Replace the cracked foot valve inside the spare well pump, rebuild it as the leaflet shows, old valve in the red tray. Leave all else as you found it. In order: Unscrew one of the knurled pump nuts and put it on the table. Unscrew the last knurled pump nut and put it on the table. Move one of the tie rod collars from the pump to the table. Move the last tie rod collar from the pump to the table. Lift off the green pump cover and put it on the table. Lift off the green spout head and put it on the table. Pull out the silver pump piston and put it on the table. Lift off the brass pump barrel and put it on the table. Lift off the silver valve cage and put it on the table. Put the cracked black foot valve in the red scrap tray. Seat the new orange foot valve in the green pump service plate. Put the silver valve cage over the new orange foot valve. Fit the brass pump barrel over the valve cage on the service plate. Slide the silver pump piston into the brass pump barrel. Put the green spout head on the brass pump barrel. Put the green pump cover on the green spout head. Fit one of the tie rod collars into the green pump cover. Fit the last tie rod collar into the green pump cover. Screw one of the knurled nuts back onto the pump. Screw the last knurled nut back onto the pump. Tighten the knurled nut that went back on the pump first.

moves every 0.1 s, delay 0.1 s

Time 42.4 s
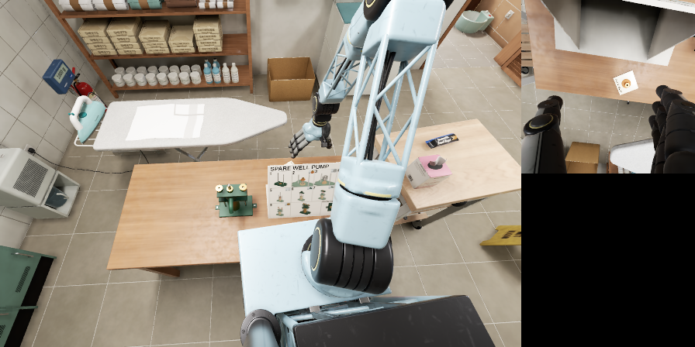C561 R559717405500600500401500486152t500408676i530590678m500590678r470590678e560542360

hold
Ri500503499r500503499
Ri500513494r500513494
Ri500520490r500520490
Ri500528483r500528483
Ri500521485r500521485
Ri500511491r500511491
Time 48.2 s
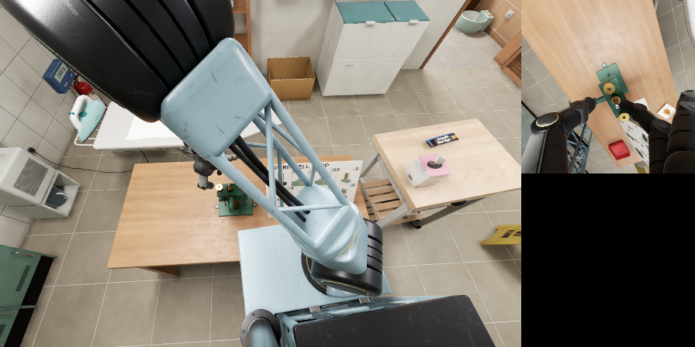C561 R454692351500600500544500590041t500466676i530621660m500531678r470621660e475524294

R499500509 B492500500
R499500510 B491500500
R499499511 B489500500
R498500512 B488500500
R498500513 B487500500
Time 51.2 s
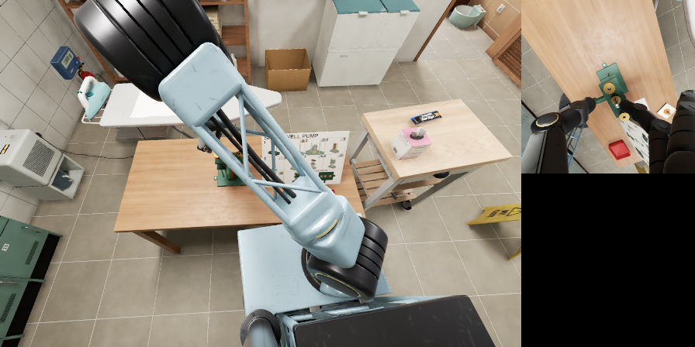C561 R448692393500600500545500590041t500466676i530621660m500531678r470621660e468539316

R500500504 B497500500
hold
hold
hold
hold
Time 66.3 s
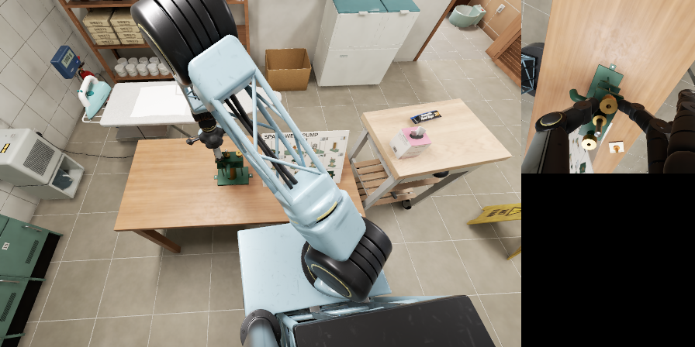C561 R448713394500600500478500597032t500472675i530618663m500527678r470618663e469548332

R499500500500551500500i500501499r500501499e477509481
R500500500500551500500t500501500i500507494m500499500r500507494
R500500500501550500500t500504500m500496500
R500500500501547500500
R500500500500530500500m500496500
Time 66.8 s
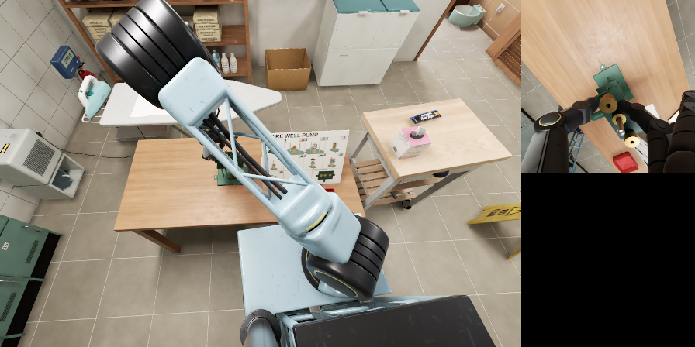C561 R448713395500600500564500577029t500473675i530624658m500525678r470623659e458553323

R500500500500512500500t500501500m500498499
Rt500504499i500498502m500491497r500498502
Rt500508497i500493506m500485495r500494505
Rt500510497i500491508m500484495r500490508
Rt500511497i500491507m500484495
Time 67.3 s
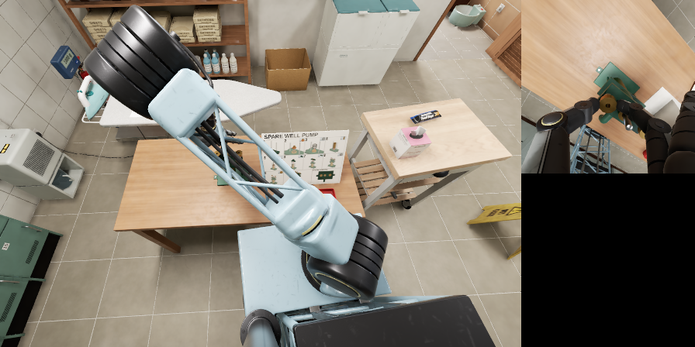C561 R448713395500600500577500564025t500475675i530621661m500523677r470620661e457554322

R500499500500489500500i500491506r500492506
R500499500500469500500t500510497i500493505r500492505e511494509
R500499500500454500500m500483494r500492505
R500499500500449500500i500501499r500492505
R500500500500449500500r500492505
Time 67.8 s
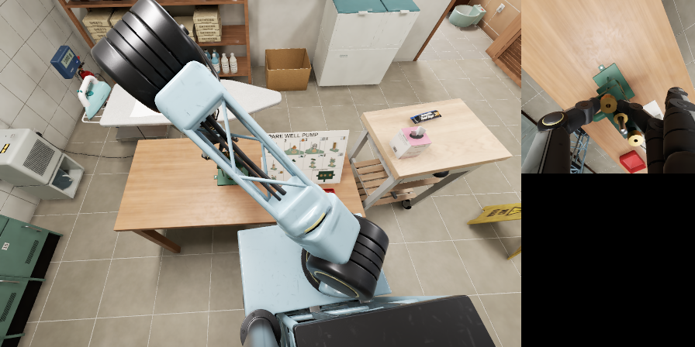C561 R448713395500600500540500592024t500476675i530606672m500523678r470608670e463550327

R501499500499449500500r500492505
R500499500499449500500
R500500500500449500500e519494516
R500499500500449500500t500505499i500503498m500491498r500500499
R500499500500450500500t500501500i500501500m500500501r500502499
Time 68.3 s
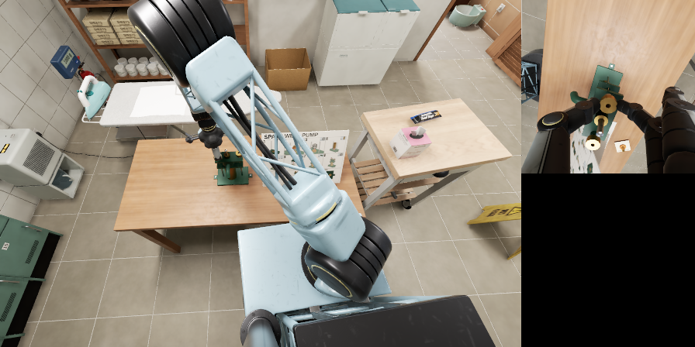C561 R448713395500600500451500587024t500475675i530603674m500523678r470599675e474547336

Rt500499500m500501500
R500500500500510500500
R500500499500540500500t500499499m500501499
R499500499500551500500r500501499
R501500500500552500500t500497500i500502499m500503500r500503498e478506482
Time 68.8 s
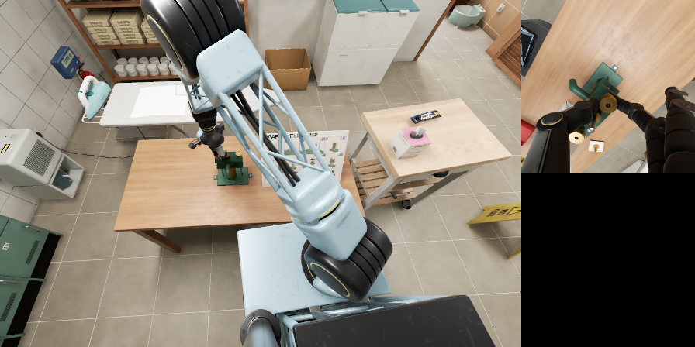C561 R448713395500600500451500587030t500473675i530603673m500526678r470601674e472547334

R501500500500551500500t500497500
R500500500500551501500i500504497m500502500r500505497
R500500500500551500500i500510493r500512492e478509482
R501500501500551500500t500503501i500519485m500496500r500520485
R499499500500550500500m500495500
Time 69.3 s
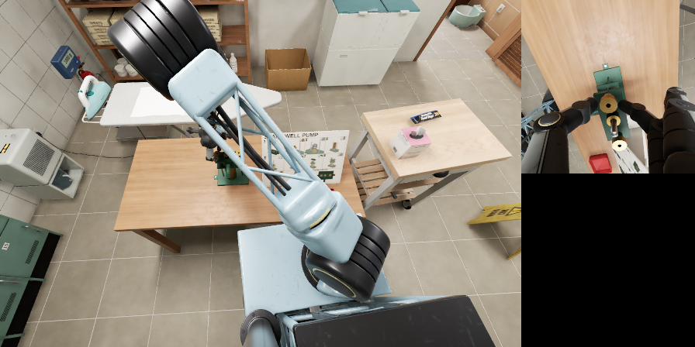C561 R448713395500600500541500591035t500470675i530608670m500528678r470611668e461551325

Rt500504500
R501500500500490500500t500501500m500499500e501499501
R501500500500460500500t500503499i500504497m500494498r500499501
R501500500500449500500t500507498i500499500m500488496r500494505
R500500500500448500500t500511496i500495504m500482494r500492506
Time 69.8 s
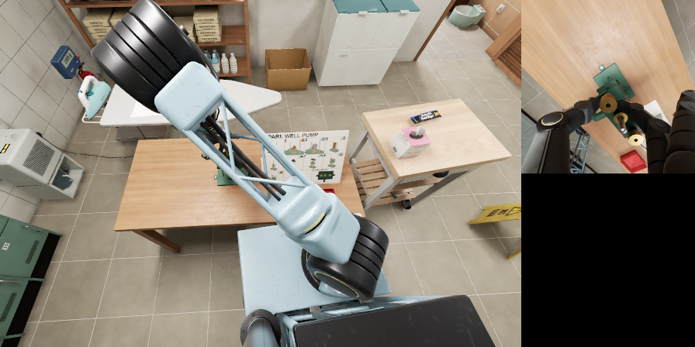C561 R448713395500600500541500591028t500474676i530622660m500524678r470623658e463551327

R500500500500449500500i500492506m500484494r500492506
R500499500500449500500t500511496i500492506m500483494r500492506
R500499499500449500500i500492506r500492505
R500500500500449500500t500505499i500499501m500491498r500498501
R500500500500450500500t500499500i500505497m500499500r500505497e520496515
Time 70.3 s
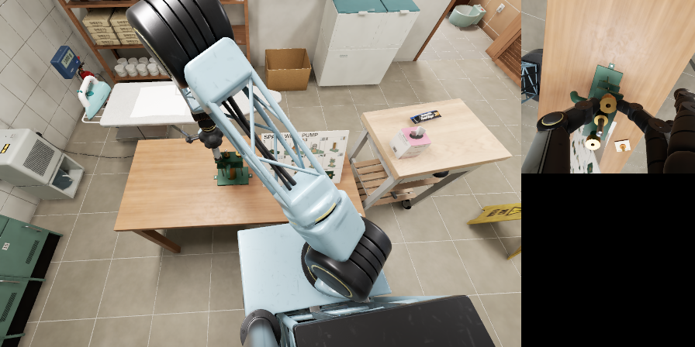C561 R448713395500600500451500587025t500475675i530611668m500523677r470610667e474547336

Rm500501500r500506496
R500500499499510500500t500499500
R500500499499540500500m500501500
R500500500500551500500t500499500
R501500500500552500500t500497500m500502500
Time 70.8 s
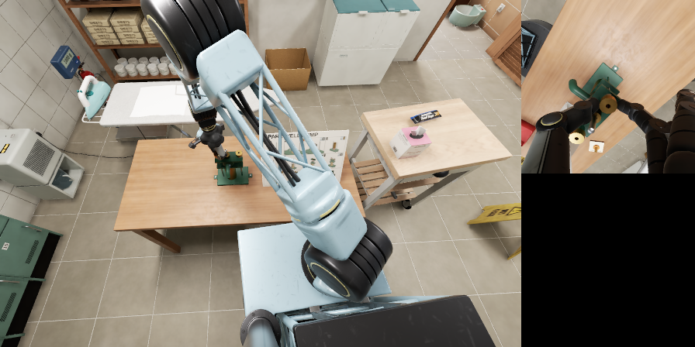C561 R448713395500600500451500587029t500473676i530617664m500525678r470616663e472547334

R501499500500551500500e477506481
R500499500500551500500m500502499
R499500500501551500500i500503498m500501500r500503498
R500500500501551500500t500503500i500508493m500497500r500509493
R501500500500550500500t500504500r500508494
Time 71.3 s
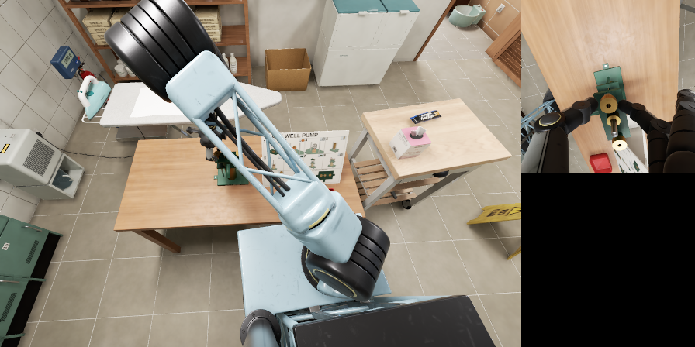C561 R448713395500600500541500591034t500470676i530619662m500528678r470618662e461551325

R500500500500539500500t500504500m500496500e482510485
R500500500500520500500t500499500m500499500
Rt500503499i500502498m500494498r500498502
Rt500508498i500498502m500487496r500494505
Rt500511497i500493505m500483494r500492506
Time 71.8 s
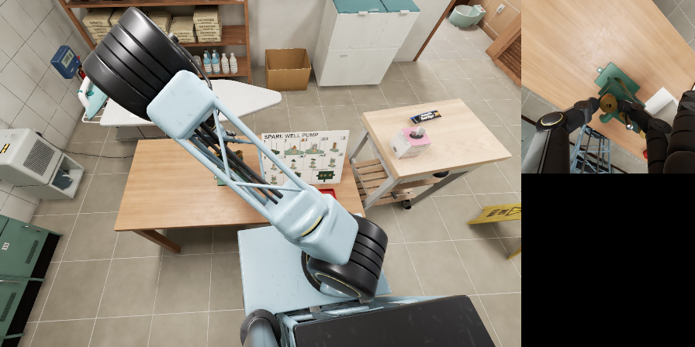C561 R448713395500600500577500564027t500474675i530621660m500524678r470624658e457554322

R500500499500489500500i500491507r500493506
R500500500500470500500t500510497i500492506m500483495r500492506
R500500500500455500500i500492505m500483494r500492506
R500500500500449500500i500492505r500492506
R500500500500448500500i500493505r500492505
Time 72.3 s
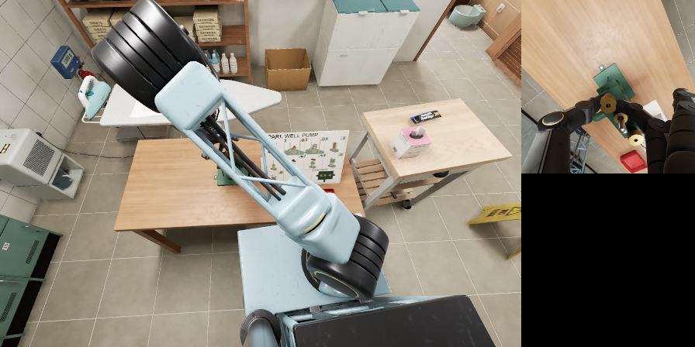C561 R448713395500600500541500591024t500476675i530609669m500523677r470611668e463550327

R500500500500449500500i500492505e520492516
R501500500500449500500i500495503r500497501
R500500500500449500500i500501499r500496502
R500500500500449500500t500505499i500503498m500491498r500499501
R500500500499449500500t500499500i500502499m500499500r500501500
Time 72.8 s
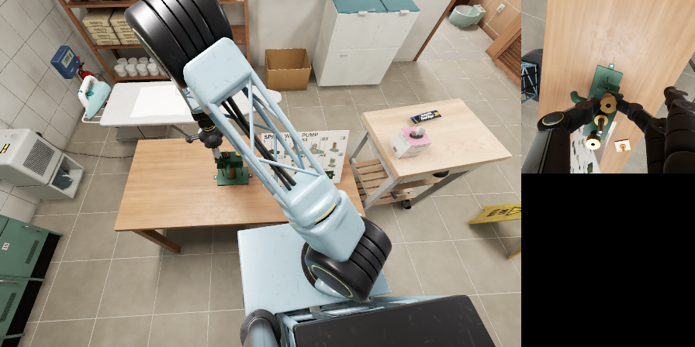C561 R448713395500600500452500587024t500475675i530603673m500523677r470604672e474547335

R500501500499471500500m500501500
R500501500500510500500t500499500
R500501499500540500500m500501500e481504485
R500500499500551500500t500499500m500501500
R500499500500552500500t500497500m500502500
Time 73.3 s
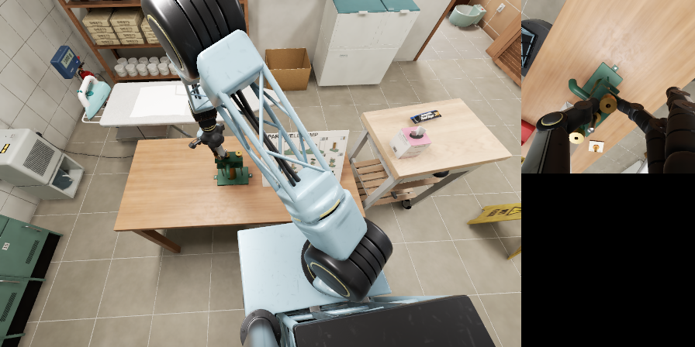C561 R448713395500600500451500587029t500473676i530604672m500526678r470605672e472547334

R501499501500552500500m500502499
R500500500500551500500i500501499m500501499r500501499
R500500500501551500500t500498500i500511493m500501500r500510493
R500500500501551500500t500504500i500521484m500497501r500519485e477510480
R500499499500551500500i500518486
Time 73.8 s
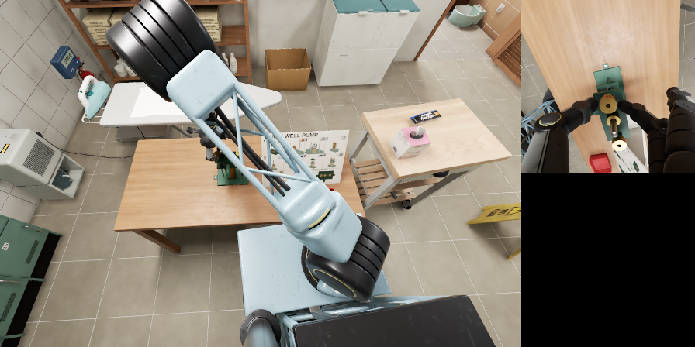C561 R448713395500600500541500591034t500470676i530611668m500528677r470610668e461551325

R500500500500528500500t500505500m500496500
R500500501500489500500t500501500
R501500501500460500500t500503499i500501499m500492498r500499501
R501500500500450500500t500507497i500496503m500486495r500495504
R501500499500448500500t500511496i500492507m500483494r500492506e519491516
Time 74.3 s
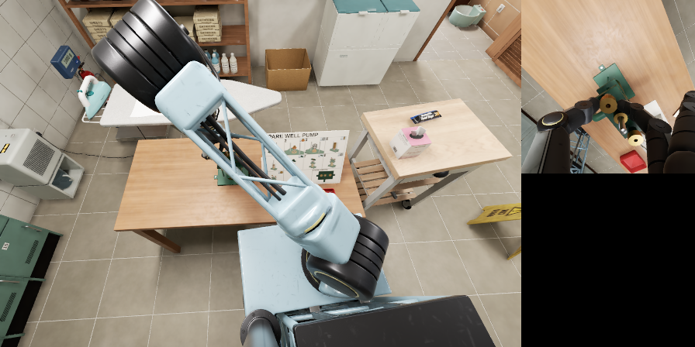C561 R448713395500600500541500591027t500474676i530623659m500524678r470623658e463550327

R501500499500448500500i500491507r500492506
R501499500500449500500t500511497i500493505r500492506
R501499500500450500500i500494504r500492505
R500500500500449500500t500505499i500499500m500491498r500498501
R500500500500449500500t500499500i500504497m500499500r500504497
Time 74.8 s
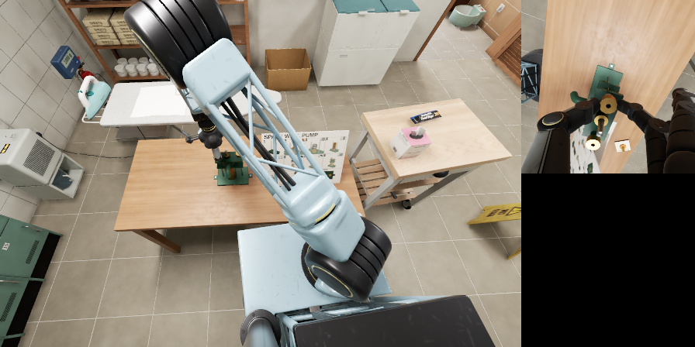C561 R448713395500600500452500588025t500475675i530610669m500523678r470611667e474547335

R501500500499471500500i500504497m500501500r500506496
R500500500499510500500i500504498
R500500500500540500500t500499499i500501500m500500499e482504485
R499500499500551500500i500501500m500501500
R500499499500552500500t500497500m500503500
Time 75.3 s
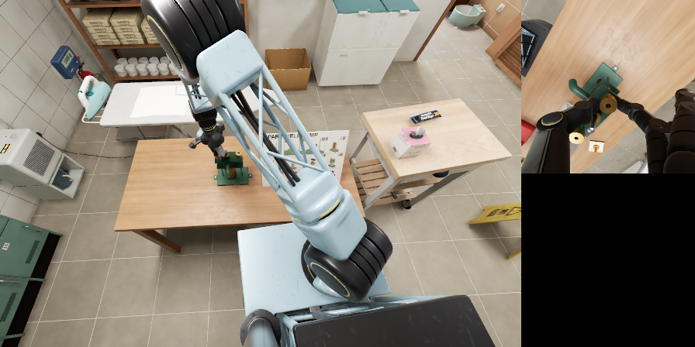C561 R448713395500600500451500587029t500473675i530615665m500525678r470616663e472547334

R500499501500552500500t500497500
R501500500500551500500t500498500
R500500500501551500500i500504496r500504497e477509481
R500500500501550500500t500502501i500510491m500497500r500508494
R500500500500550500500t500503501m500496500
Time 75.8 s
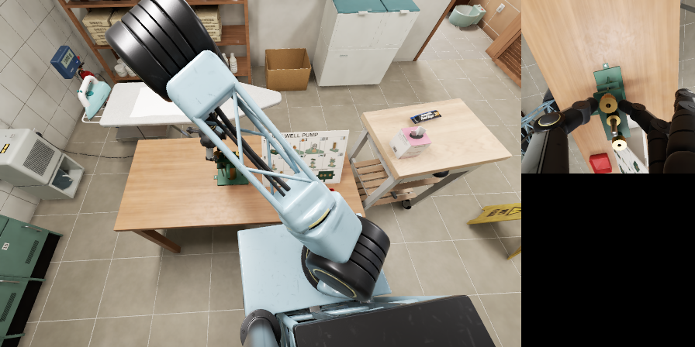C561 R448713395500600500541500591034t500471675i530616664m500528678r470618662e461551325

R500500500500540500500m500496500
R500500500500520500500t500501500m500499500
R500500500500505500500t500503499i500499501m500495499r500500501
Rt500508497i500496504m500488496r500495504
Rt500511496i500493506m500482494r500493506
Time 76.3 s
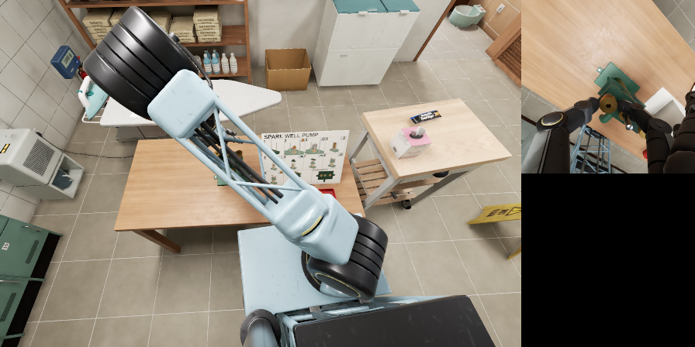C561 R448713395500600500577500564027t500474676i530624657m500524678r470624657e457554322

R500499499500489500500i500492506m500484494r500492506e502498500
R500499499500469500500t500511497i500492506m500484494r500492506
R500499499500454500500t500510497i500492506r500492506
R501499500500449500500i500492505m500483494r500492505
R501499500500449500500i500492505r500492505
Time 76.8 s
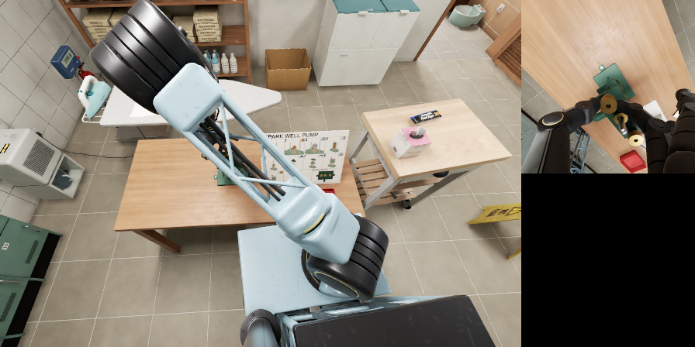C561 R448713394500600500540500592024t500476675i530612667m500523677r470612667e463551326

R500499500500449500500i500492505r500492505
R501499500500449500500i500492505r500492505e520492516
R501499500500449500500i500492505r500492504
R500500500499449500500t500505499i500498501m500491498r500498501
R500499500499449500500t500500499i500505497m500499500r500505497
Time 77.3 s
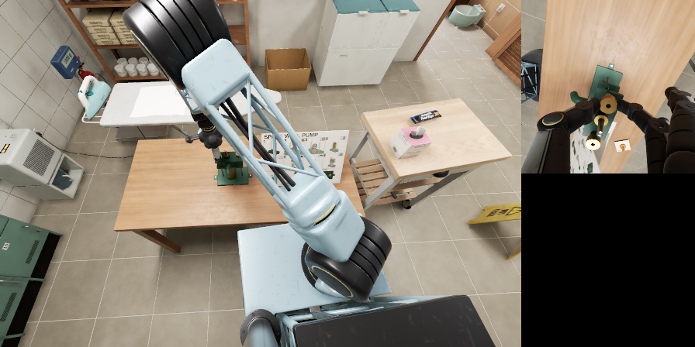C561 R448713395500600501451500587024t500476675i530600674m500523677r470600674e474547335

R500499500500471500500t500499500m500501500
R500500500500510500500
R500500499500540500500t500499500m500501500
R500500500500551500500e478506482
R500500500500552501500t500497500m500502500
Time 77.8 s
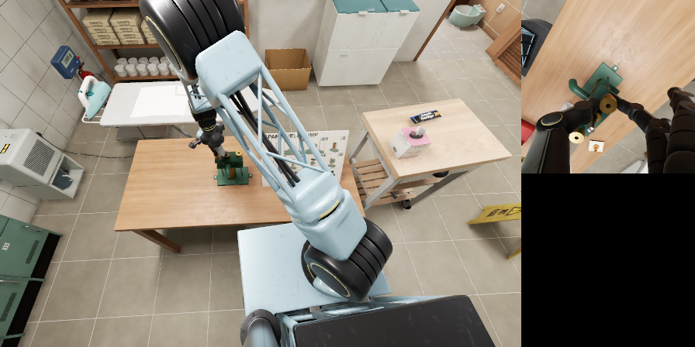C561 R448713395500600500451500587029t500473675i530606671m500526678r470605671e472547334

R500500500500552501500m500502499
R500500500500551500500i500501499m500501499r500501499
R500500500500551500500i500510494m500501500r500510494e475510480
R500500500500551500500t500503501i500519486m500497501r500519486
R500499499500550500500t500504501i500516488
